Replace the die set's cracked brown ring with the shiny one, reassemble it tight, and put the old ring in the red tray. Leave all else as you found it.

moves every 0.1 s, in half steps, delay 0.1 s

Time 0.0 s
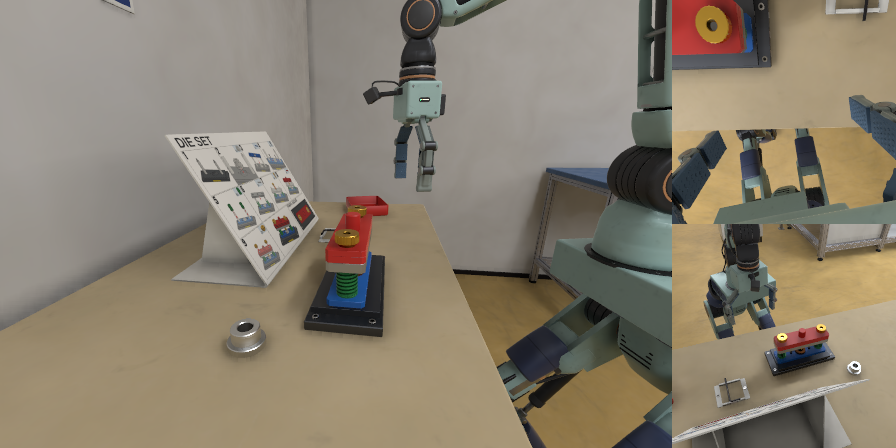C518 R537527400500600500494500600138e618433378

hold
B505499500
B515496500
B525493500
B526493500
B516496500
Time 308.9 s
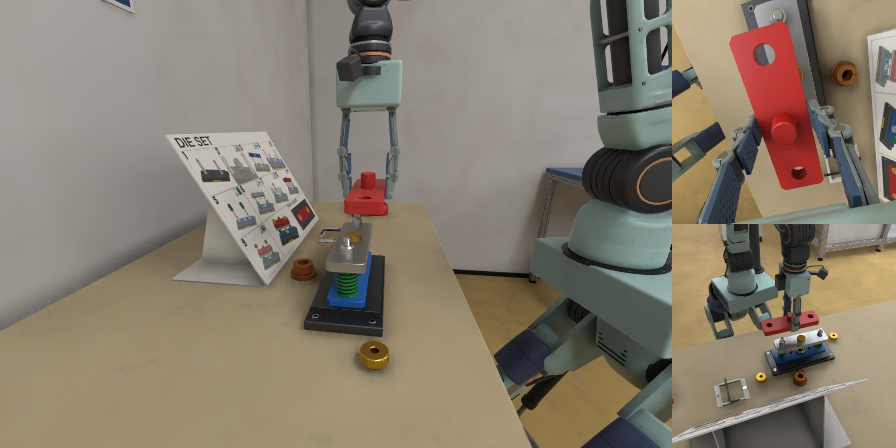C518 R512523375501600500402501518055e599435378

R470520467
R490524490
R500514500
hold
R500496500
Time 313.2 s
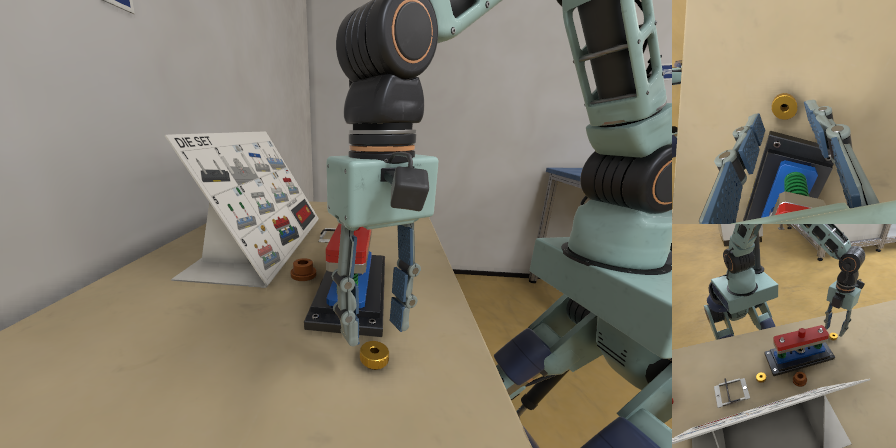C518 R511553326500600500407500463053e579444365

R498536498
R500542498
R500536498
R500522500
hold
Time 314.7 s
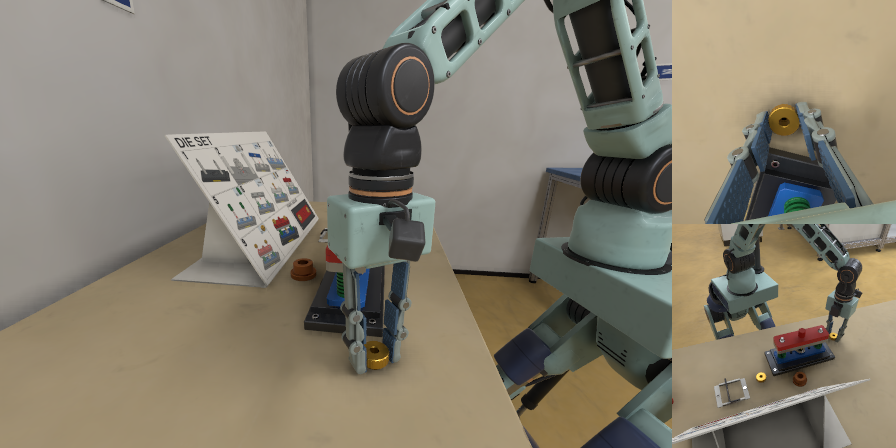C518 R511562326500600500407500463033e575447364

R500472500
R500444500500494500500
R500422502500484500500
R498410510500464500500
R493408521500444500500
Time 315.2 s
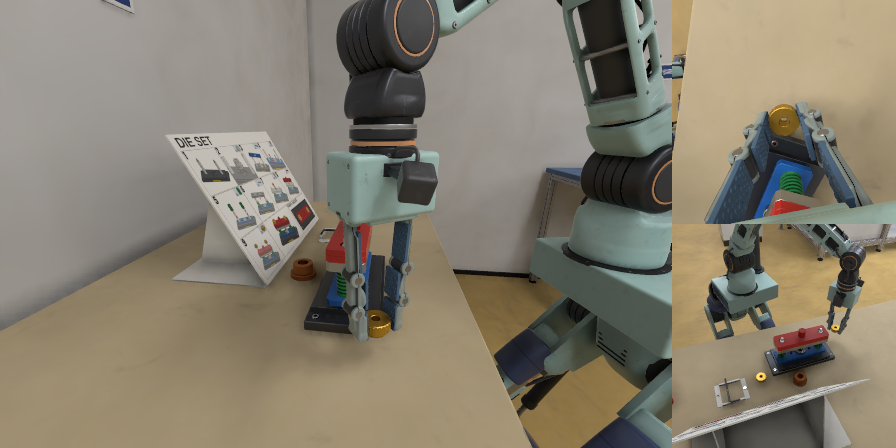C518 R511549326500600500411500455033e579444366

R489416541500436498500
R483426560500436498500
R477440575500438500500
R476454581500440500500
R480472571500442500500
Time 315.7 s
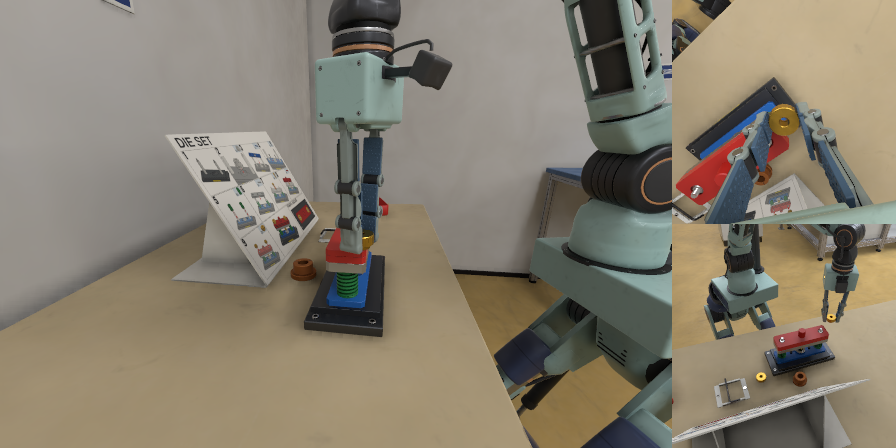C518 R506529341500600500451500413033e585440374

R483492558502448500500
R490508535502462500500
R497516514502478500500
R500512502500490500500
R500504500
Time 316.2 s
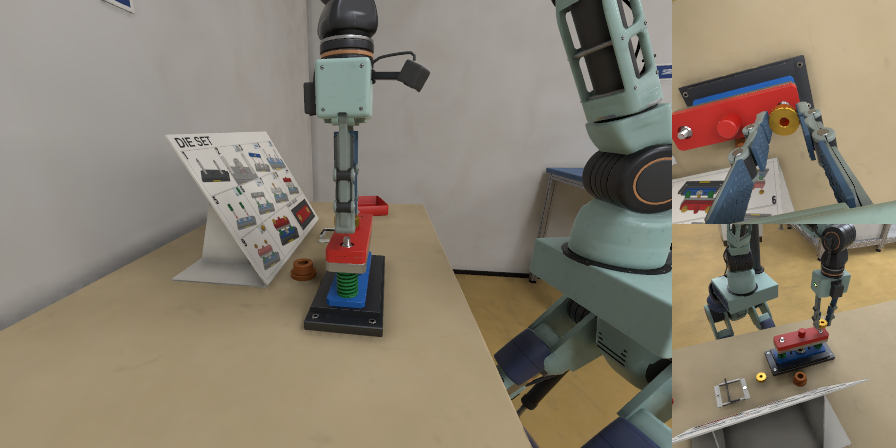C518 R504529351500600500485500401033e585441379

R500500500500500500500
hold
R500500500
R500508500
R500516500e499500494
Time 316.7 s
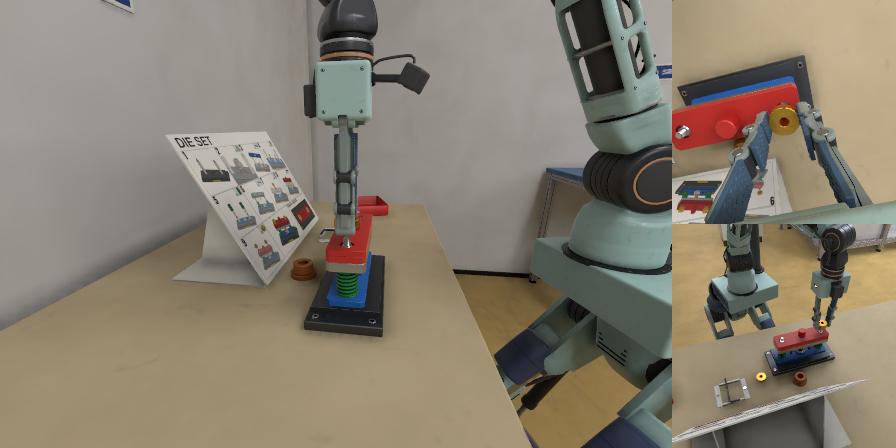C518 R504529351500600500485500401033e585441379

R500518500
R500516500
hold
hold
hold
R500502500500550500500
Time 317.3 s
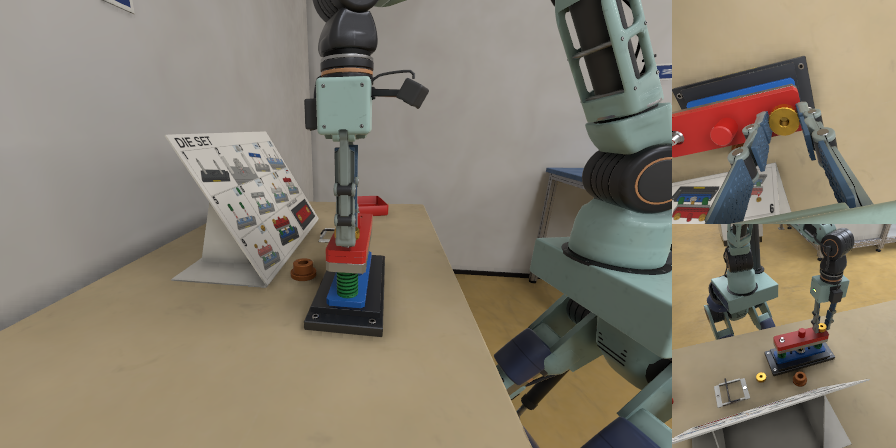C518 R504533351500600500485500401033e584441378

R500502500500600500500
R500502500500616500500
R500502502500618500500
R500502502500620500500
R500502502500618500500
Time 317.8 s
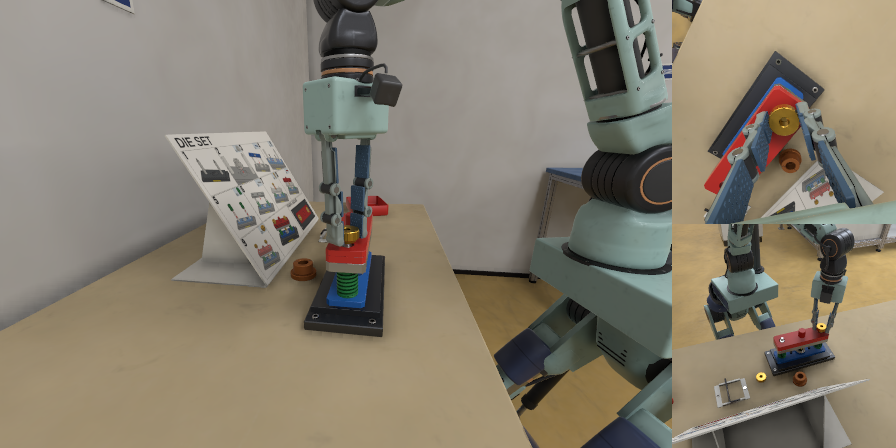C518 R504533351500600500418500443033e585440375

R500502502500618500500
R500502502500620500500
R500502502500618500500
R500502502500618500500
R500502502500618500500
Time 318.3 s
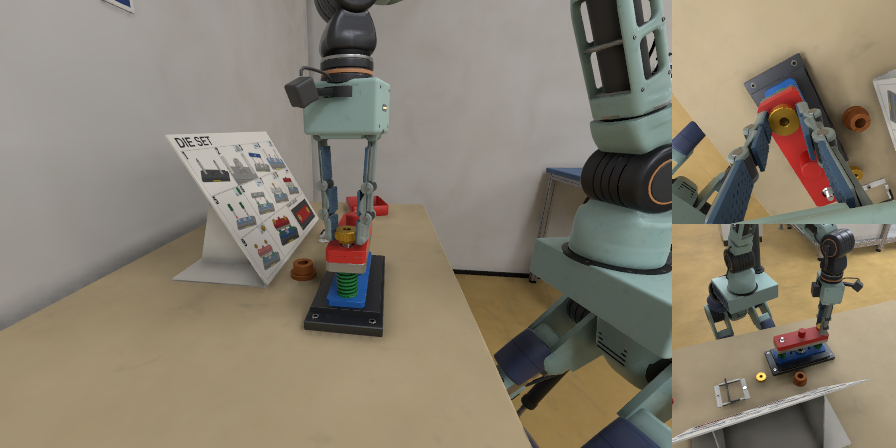C518 R503533351500600500413500549033e586440371

R500502502500618500500
R500502502500618500500
R500502500500618500500
R500502500500620500500
R500502500500618500500
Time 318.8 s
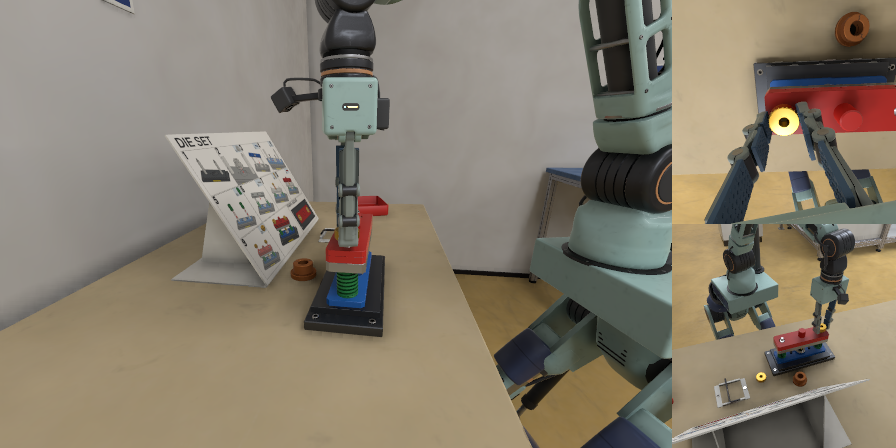C518 R503533351500600500507500600033e587440367

R500502500500618500500
R500502500500618500500
R500502500500618500500
R500502500500618500500
R500502500500618500500
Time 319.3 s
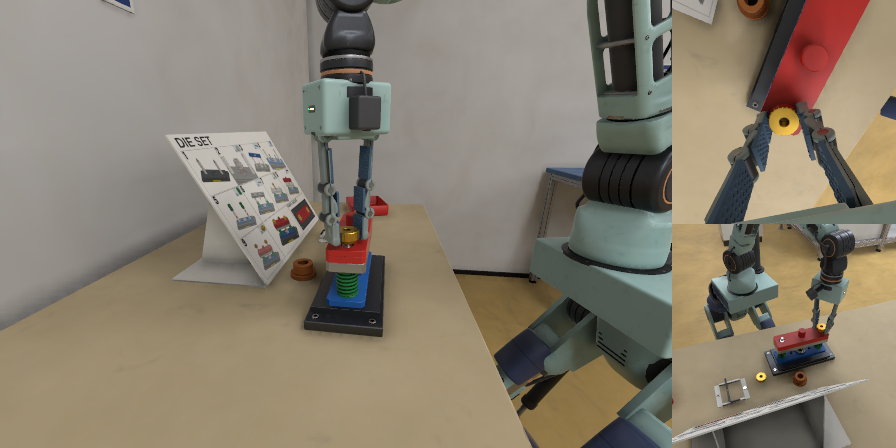C518 R503533351500600500593500538033e587440363

R500502500500618500500
R500502500500618500500
R500502500500612500500
R500502500500568500500
R500502500500524500500
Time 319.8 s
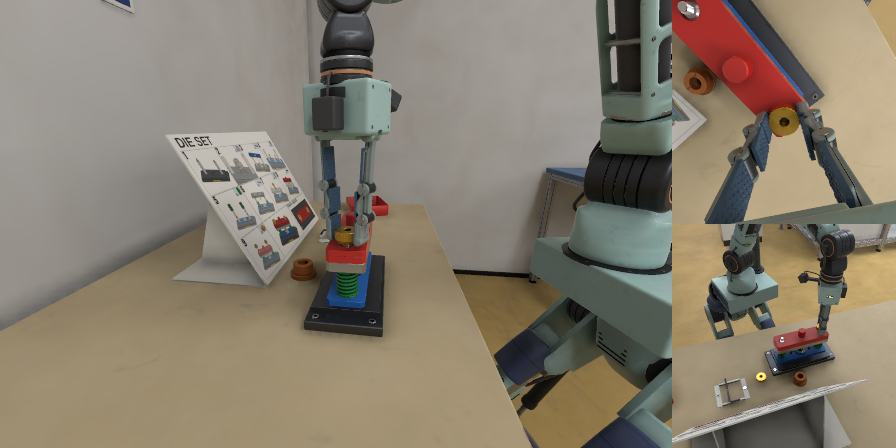C518 R504533351500600500576500435033e588441359

hold
hold
R500502500500500500511
hold
hold
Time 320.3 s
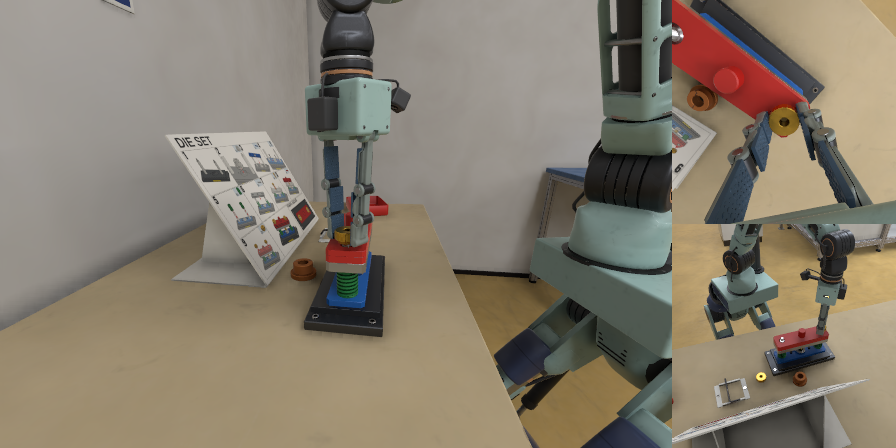C518 R504533351500600500568500427035e588441358

R500500500
R500500500500490500500
R500500500500450500500
R500500500500406500500
R500500500500386500500
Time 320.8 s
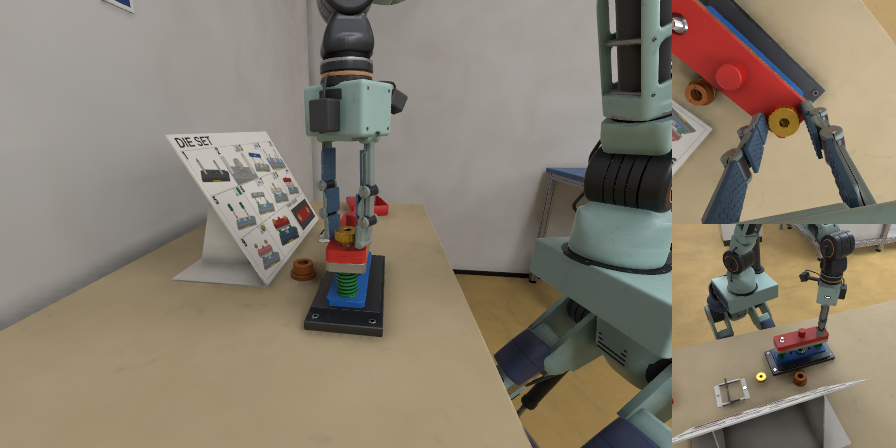C518 R504533351500600500579500439044e588441359

R500500500500382500500
R500500500500380500500
R498500500500382500500
R498500500500380500500
R500500500500382500500
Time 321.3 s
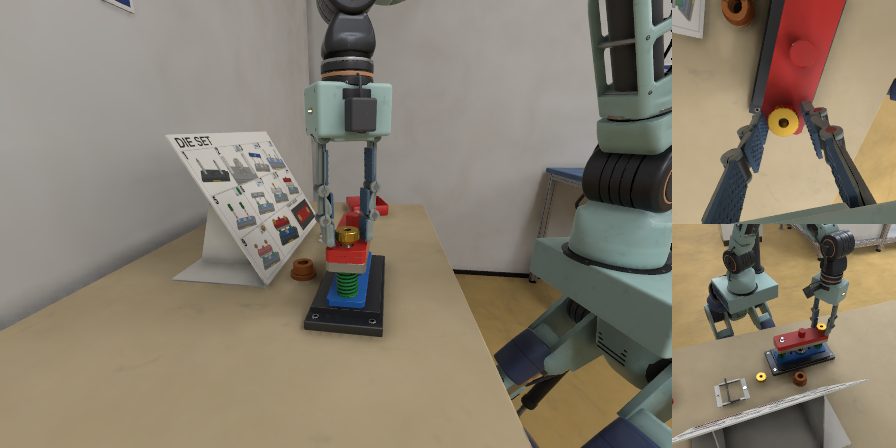C518 R504533351500600500594500533044e587440363

R502500500500380500500
R500500500500382500500
R500500500500382500500
R500500500500382498500
R500498500500382498500
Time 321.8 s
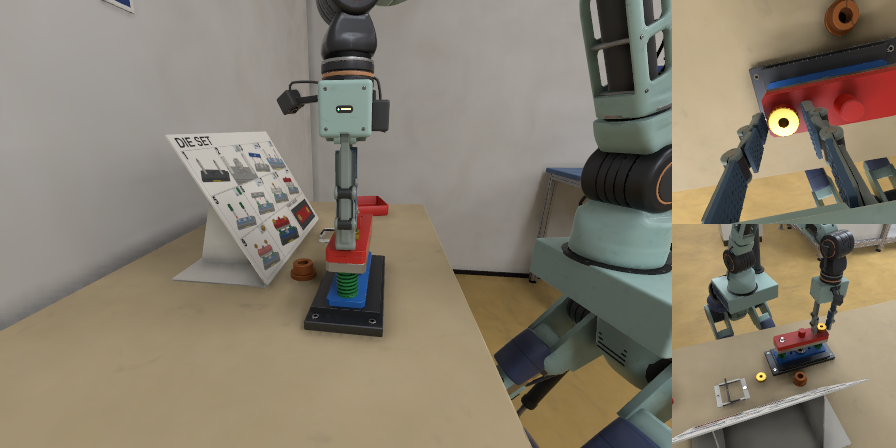C518 R504533351500600500500500600044e587440368

R498500500500380500500
R500500500500382500500
R500500500500382500500
R500500500500382500500
R500502500500382500500
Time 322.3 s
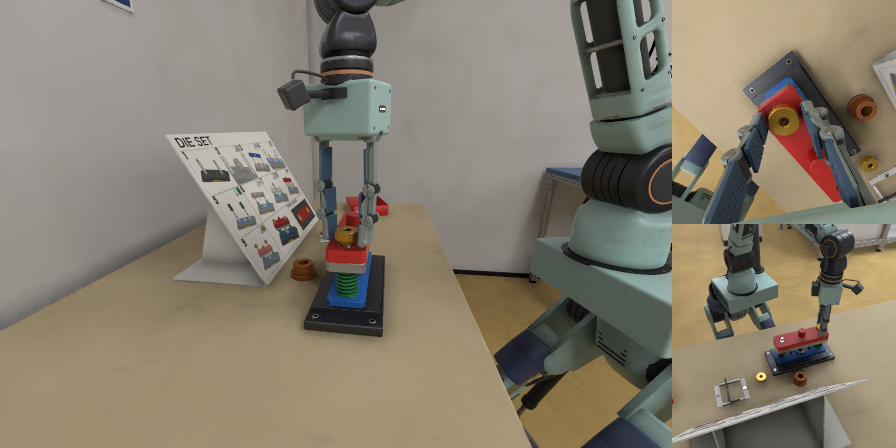C518 R503533351500600500410500544044e586440372

R500500500500382500500
R500500500500382500500
R500500500500382500500
R500500500500382500500
R500500500500382500500
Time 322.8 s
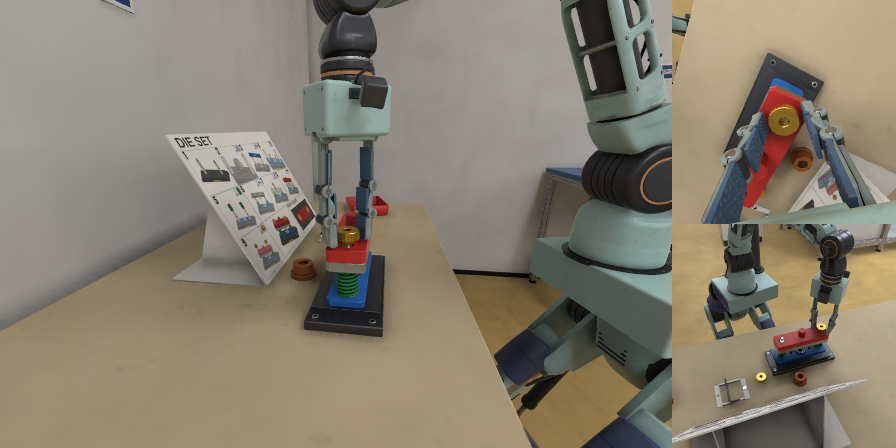C518 R504533351500600500421500438044e584441376

R500500500500390500460
R500500500500432500460
R500500500500476500460
R502500500500496500466
hold
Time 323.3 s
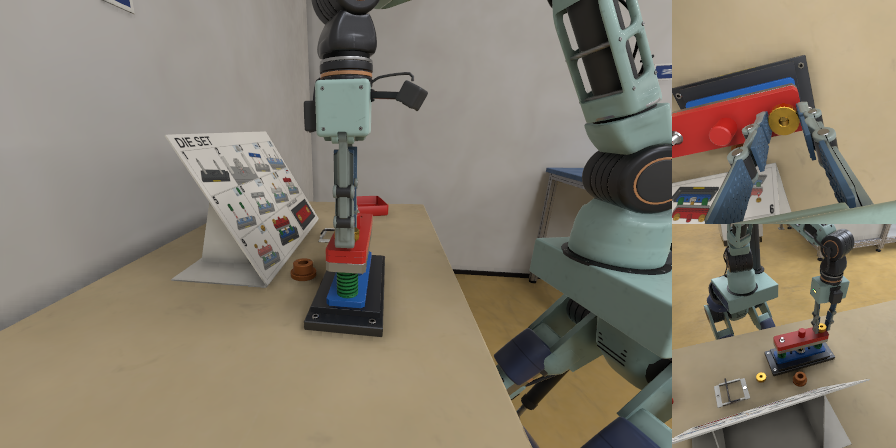C518 R503533351500600500485500401033e583441379

hold
R502500500500510500500
R502500500500550500500
R502500500500594500500
R502500500500616500500
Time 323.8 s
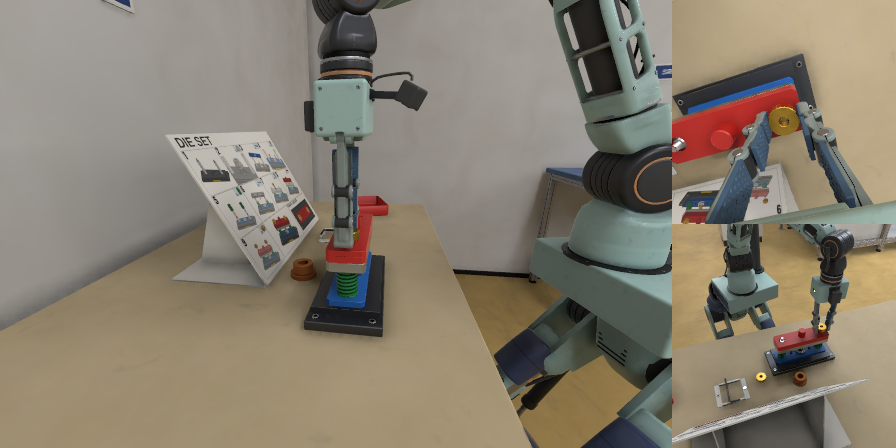C518 R503533351500600500479500402033e584441378

R500500500500620500500
R500500500500620500500
R500500500500620500500
R500500500500620500500
R500500500500620500500
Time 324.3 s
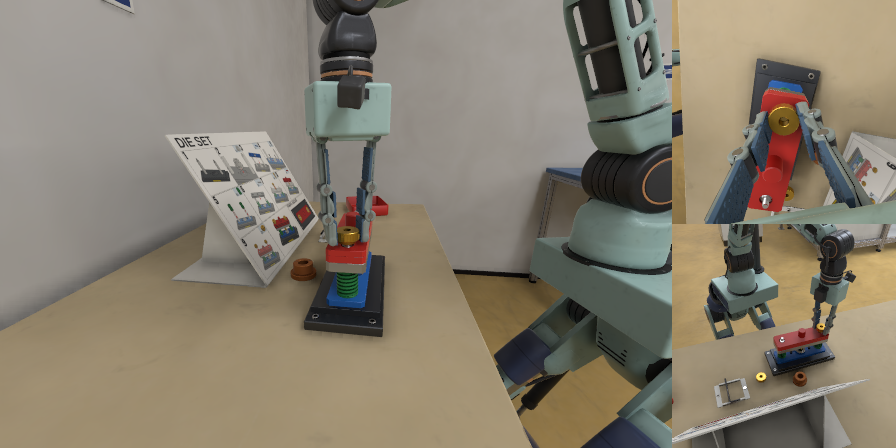C518 R504533352500600500401500484033e585440374

R500500500500620500500
R500500500500618500500
R500500500500618500500
R498500500500620500500
R498500500500620500500
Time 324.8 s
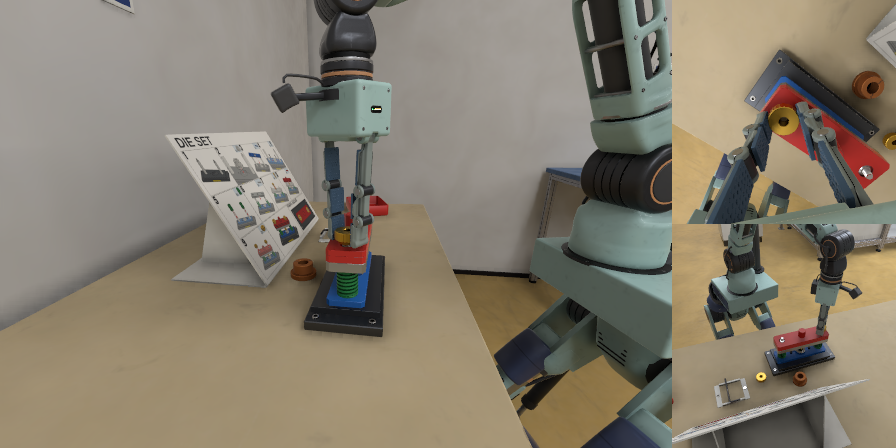C518 R504533351500600500442500582033e586440370

R498500500500618500500
R498500500500620500500
R498500502500618500500
R498500502502618500500
R500500502502618500500
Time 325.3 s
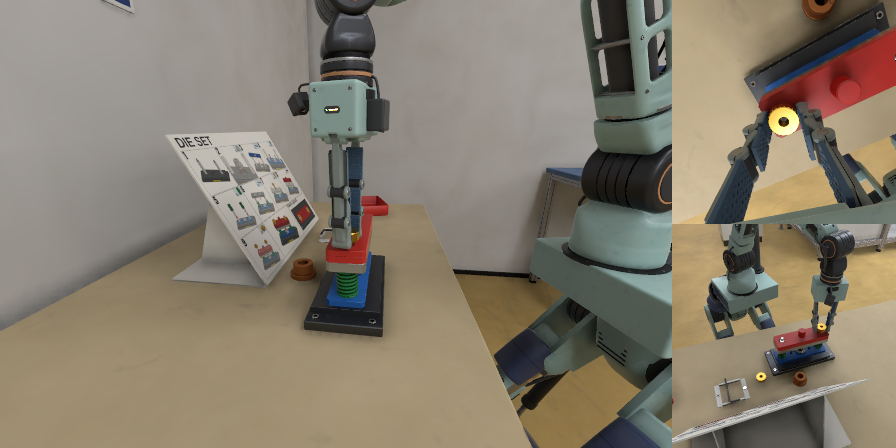C518 R504533351501600500549500587033e587440366

R500500502502618500500
R500500502502620500500
R500500502502620500500
R500500502500620500500
R500500502500618500500
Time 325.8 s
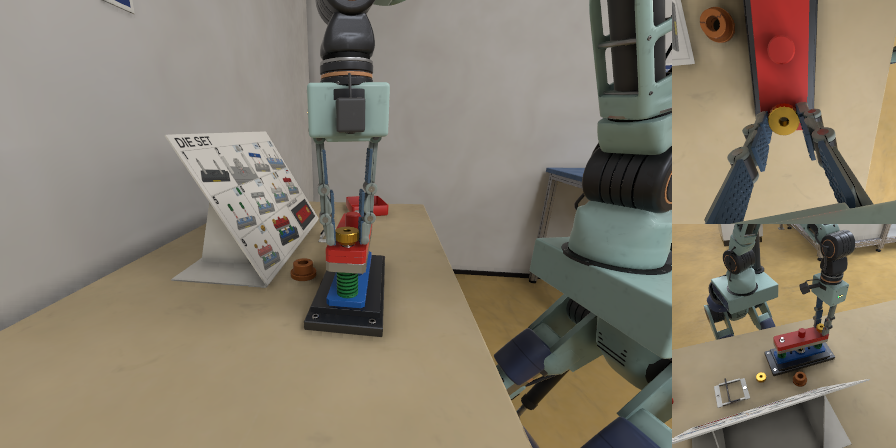C518 R503534351500600500600500494033e587440362

R502500502502610500500
R502500502502568500500
R502500502500524500500
R502500502500504500500
hold
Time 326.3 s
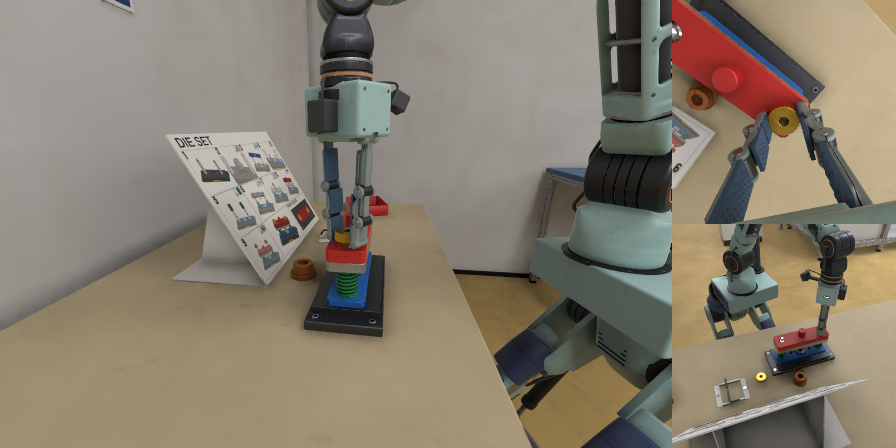C518 R503534351500600499568500427033e588441359

R502500502502500500511
hold
R502500502500498500500
hold
R500500498500490500500
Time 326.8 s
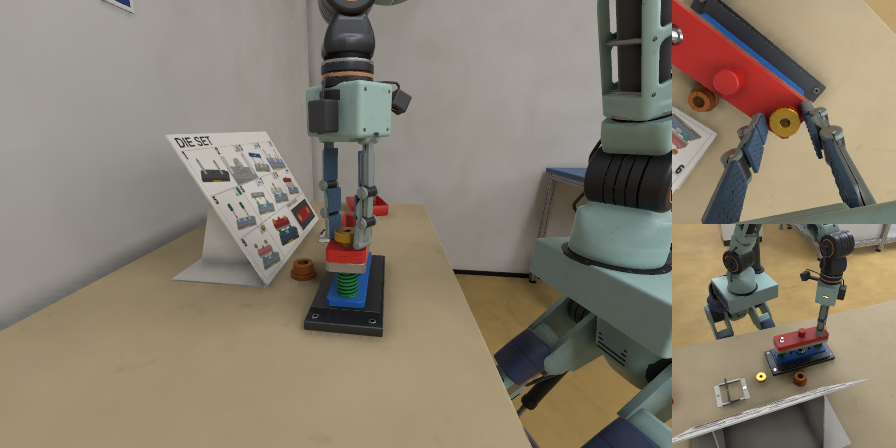C518 R504534352500600500568500427044e588441359

R500500498500450500500
R498500500500406500500
R498500502500386500500
R500500500500382500500
R500500500500380500500
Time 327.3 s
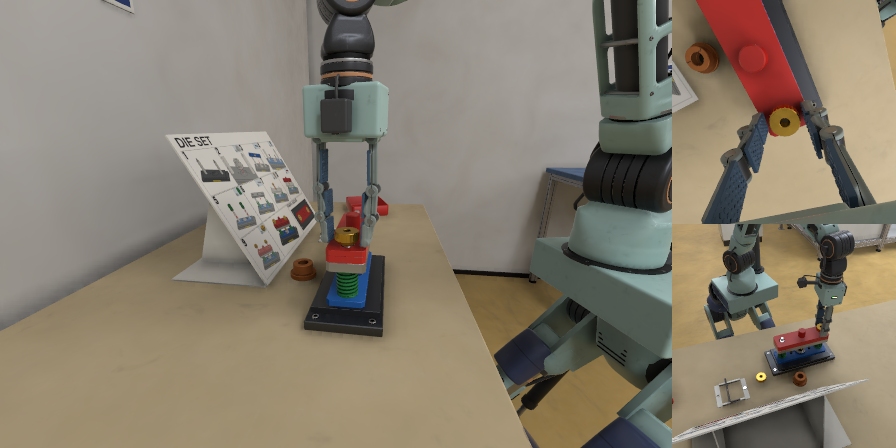C518 R503534352500600500597500477044e587440361

R500500500500382500500
R500500500500382500500
R502500500500380500500
R500500500500382500500
R500500500500382500500
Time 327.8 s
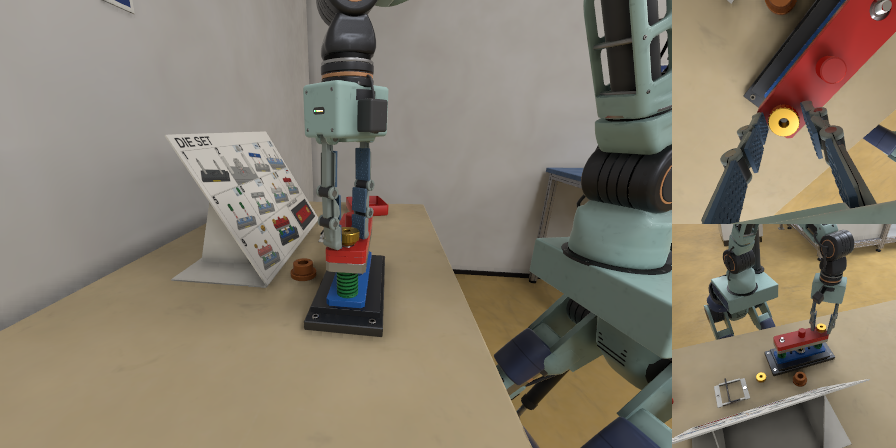C518 R503534351500600500571500570044e587440366

R500500500500382500500
R500500500502382500500
R500500500502380500500
R500500500500382498500
R500500500500382498500
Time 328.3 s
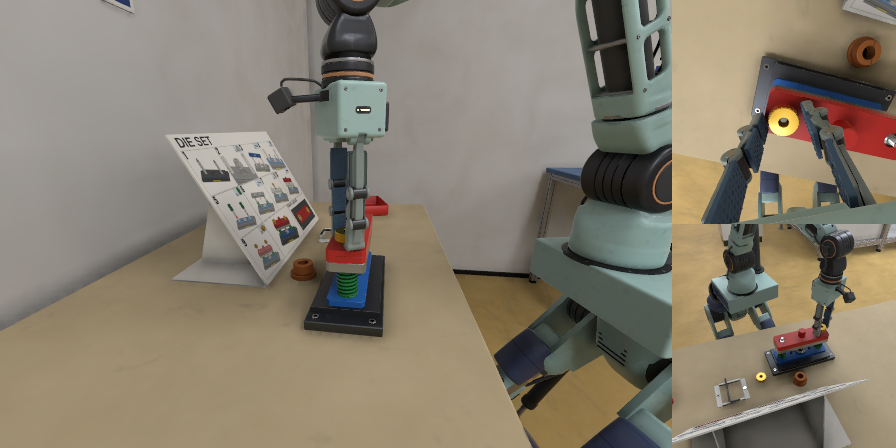C518 R504534351499600500457500590044e586440369

R500500500500382500500
R500500500500382500500
R500500500500380500500
R500502500500380500500
R500500500500380500500
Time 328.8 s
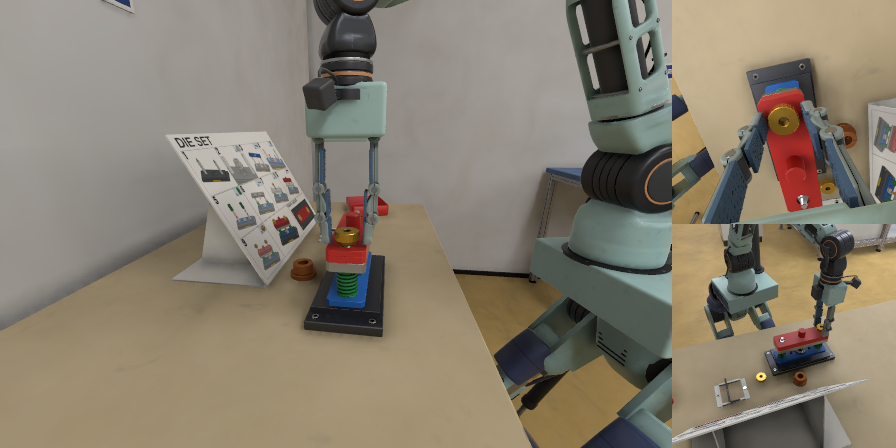C518 R503534352500600500401500512044e585440374

R500500500500382500500
R500500500500382500500
R500500500500382500500e498502510
R500500500500390500460
R500500500500432500460
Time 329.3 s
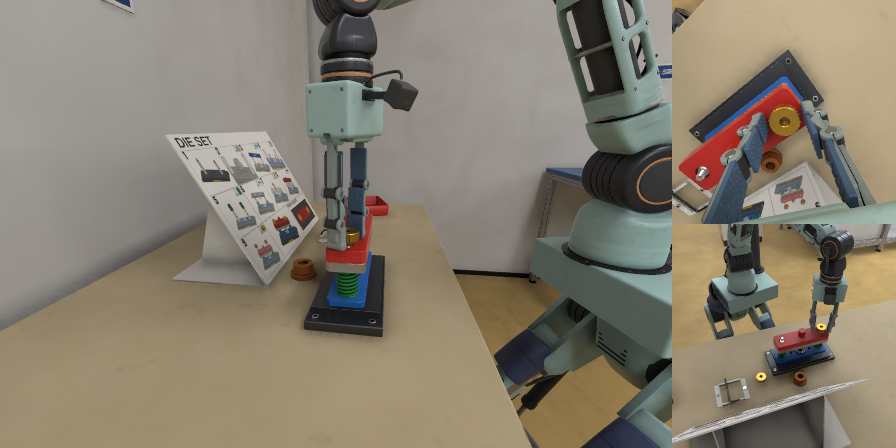C518 R504534352500600500456500410044e584441377

R500500500500476500460
R500500500500496500465
hold
hold
R500500500500510500500
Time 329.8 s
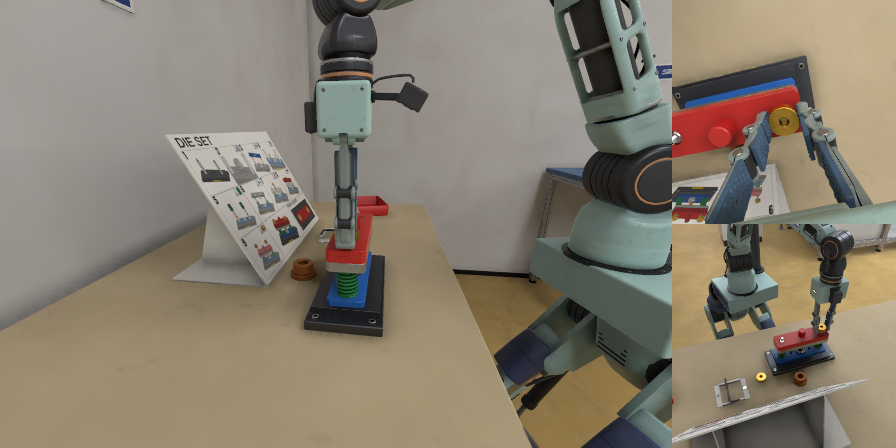C518 R504534351500600500486500401032e584441378

R500500500500550500500
R500500500500594500500
R500500500500614500500
R500500500500618500500
R500500500500618500500
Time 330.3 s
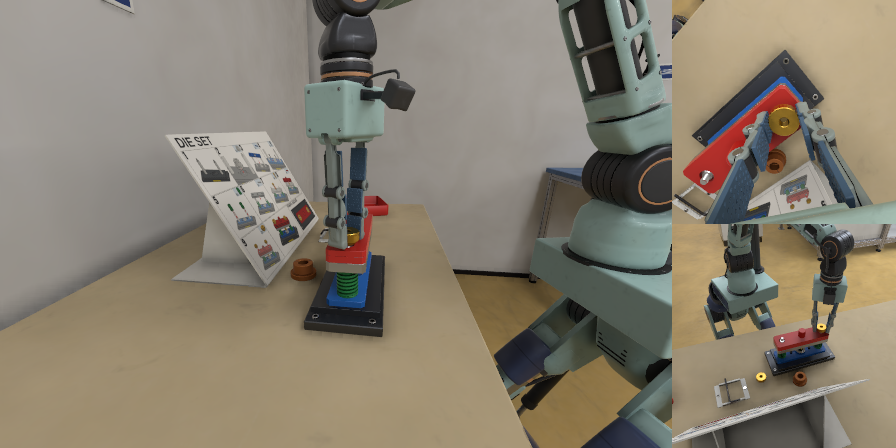C518 R504534351500600500433500426032e584441376

R500500500500620500500
R500500500500618500500
R500500500500618500500
R500500500500620500500
R500500500500620500500
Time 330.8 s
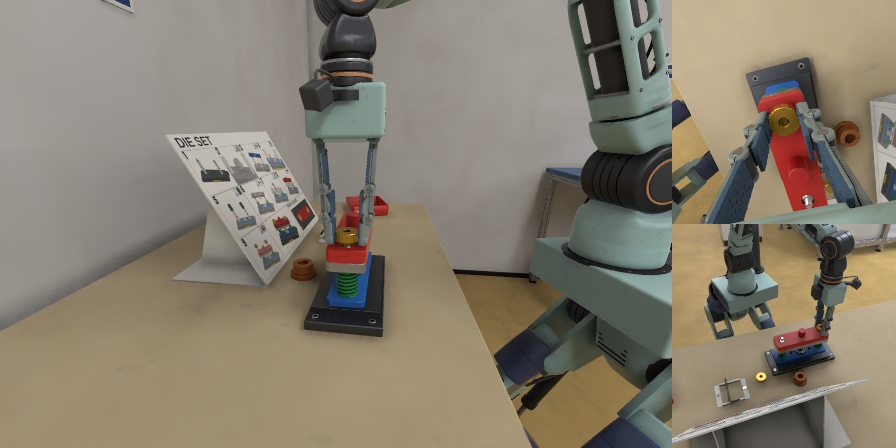C518 R504534351500600500404500528032e585440372

R500500500500616500500
R500500500500618500500
R500500500500618500500
R500500500500618500500
R500500500500618500500
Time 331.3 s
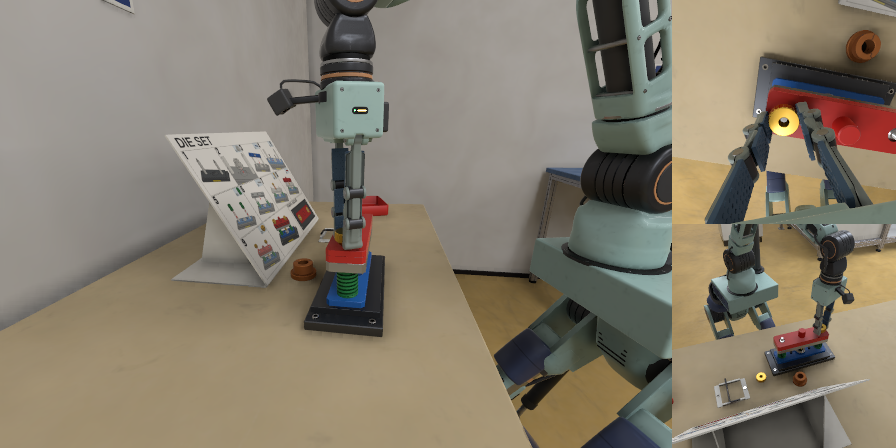C518 R504534351500600500484500599032e586440368

R500500502500618500500
R500500502500620500500
R500500502500620500500
R500500502502620500500
R500500502502618500500
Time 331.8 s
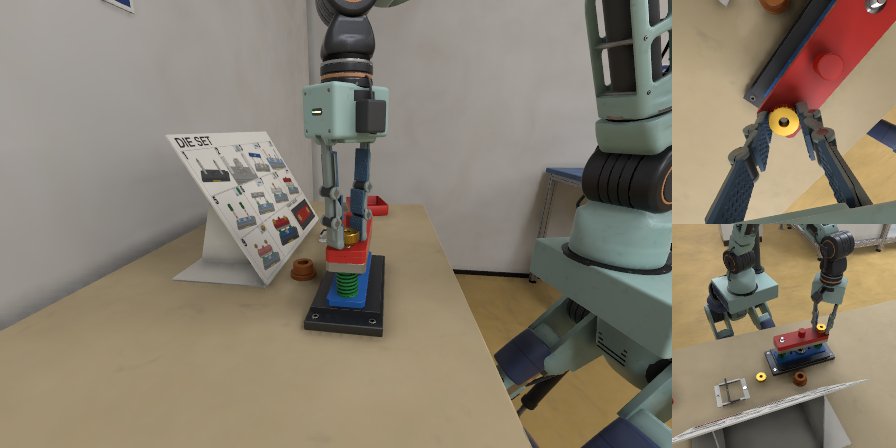C518 R504534351500600500582500557032e587440364

R500500502500618500500
R500500502500618500500
R500500502500620500500
R500500502502610500500
R500500502502570500500
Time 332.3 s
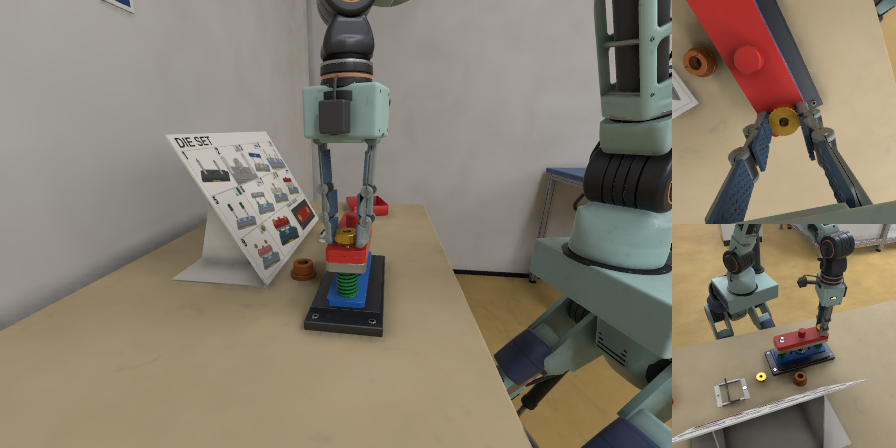C518 R503534351500600500587500451032e588441360

hold
hold
R500500502500500500500
hold
hold
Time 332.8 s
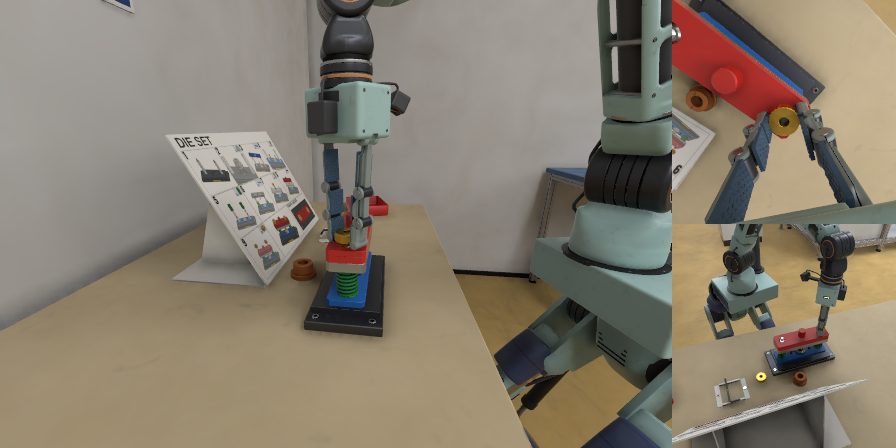C518 R503534351500600500568500427032e588441358

R500500502500498500512
hold
hold
hold
R500500498500490500500
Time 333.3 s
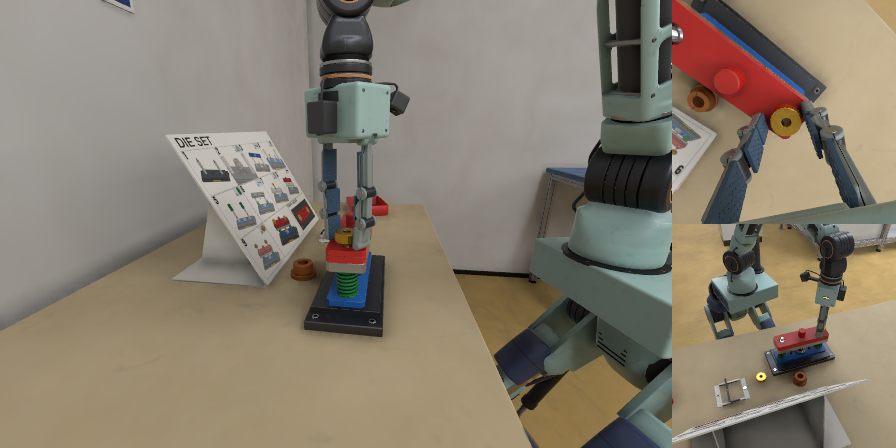C518 R503534352500600500568500427044e588441358

R500500498500450500500
R500500498500406500500
R500500500500386500500
R500500500500382500500
R500500500500380500500
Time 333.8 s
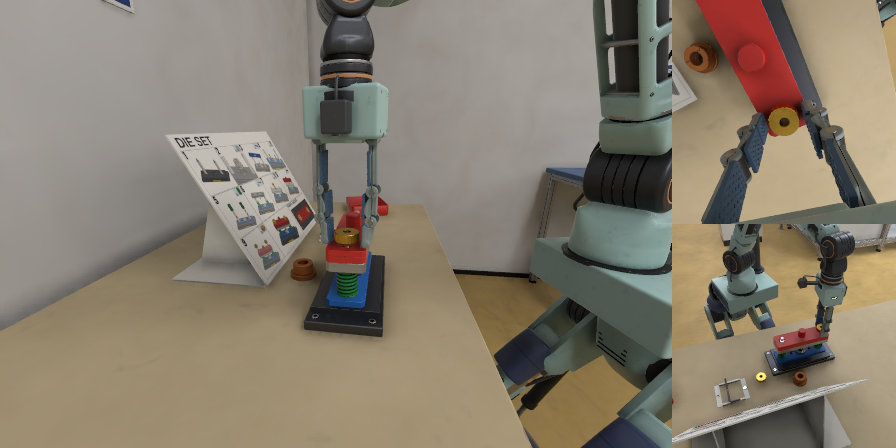C518 R503534351500600500597500477044e587441361

R500500500500380500500
R500500500500382500500
R500500500500382500500
R500500500500382500500
R500500500500382500500
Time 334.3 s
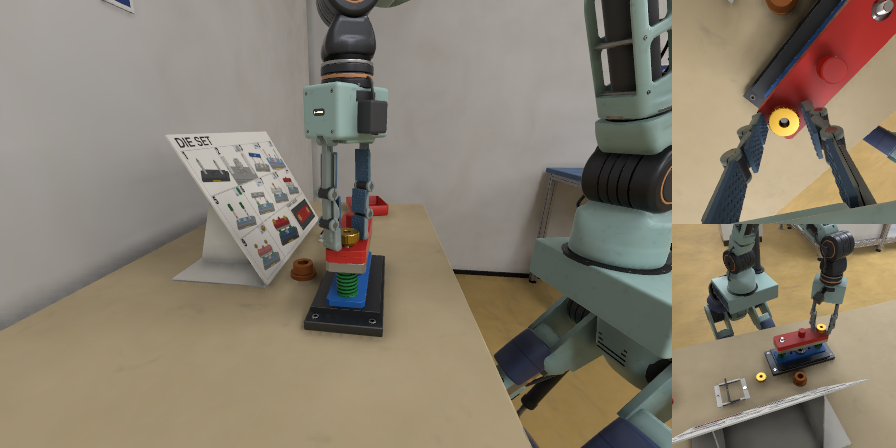C518 R503534351500600500562500578044e587440365

R500500500500382498500
R500500500500382498500
R500500500500382500500
R500500500500382500500
R500500500500380500500
